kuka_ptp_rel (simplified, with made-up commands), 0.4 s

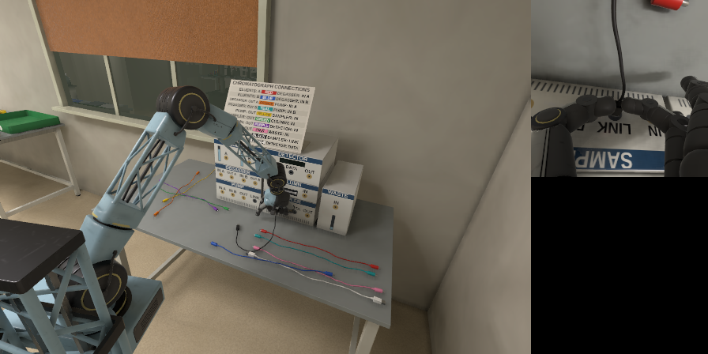R joints 25 37 -15 100 48 29 -158, 724 -410 54, 42 -4 -91, 12 99 1, 6, tips 0 -17 158, 30 95 176, 0 13 161, -30 94 177. Torso joints 395. Base. Camera -340 -492 774, 88 13 -45, 16 -99 4

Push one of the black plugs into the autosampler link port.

PTP_REL {A1 -0.20, A2 0.54, A3 -0.17, A4 -1.00, A5 -0.36, A6 0.40, A7 0.70}
GRIP(0.0)
